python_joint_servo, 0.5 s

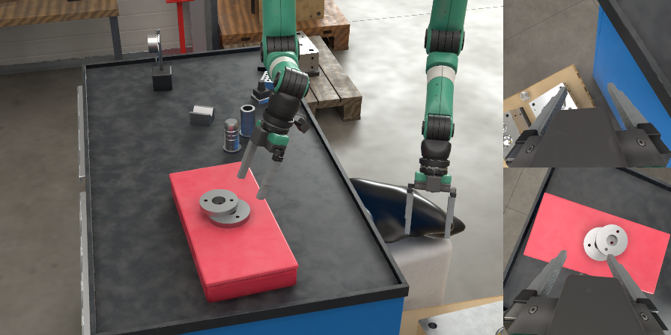R joints -15 3 103 158 95 -118, 338 -201 162, 26 -32 -91, -77 -64 1, 80. L joints 0 -20 82 0 -33 0, 238 200 3, 48 0 -88, 0 -100 0, 80. Torso joints 532. Base. Camera 1633 74 1099, -81 -17 -56, -19 98 -2
right.servo_j([-0.269, 0.057, 1.791, 2.756, 1.665, -2.066])
right.gripper.move(0.080)
left.servo_j([-0.002, -0.343, 1.424, -0.003, -0.581, 0.004])
left.gripper.move(0.080)
torso.move(0.532)
base.move(0.000, 0.000, 0.000)

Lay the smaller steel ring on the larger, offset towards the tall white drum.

right.servo_j([-0.287, 0.062, 1.785, 2.758, 1.663, -2.068])
left.servo_j([-0.001, -0.343, 1.425, 0.000, -0.581, 0.001])
